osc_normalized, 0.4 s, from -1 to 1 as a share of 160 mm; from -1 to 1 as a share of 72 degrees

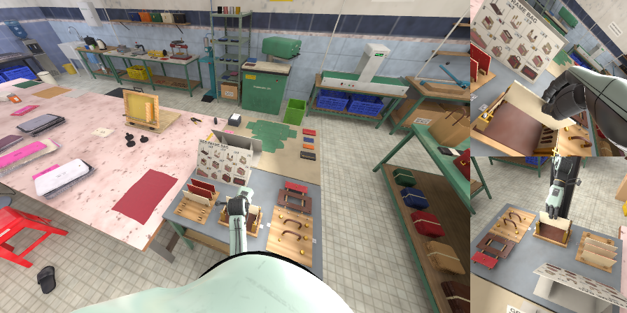R 516 163 202, 9 -1 -100, 99 7 9, 0, tips 20 47 149, 31 65 150, 8 65 150, -13 52 68. Base. Head 23 46. Camera 105 32 1009, 64 27 -72, 39 -92 0

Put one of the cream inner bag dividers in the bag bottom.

[0.001, 0.000, -0.052, 0.000, 0.000, 0.000, 1.00, 0.000, 0.000, 0.000, 0.000, 0.000, 0.000, 0.000, 0.000, 0.000, 0.000, 0.000, 0.000, 0.000, 0.000, 0.000, 0.000, 0.000]
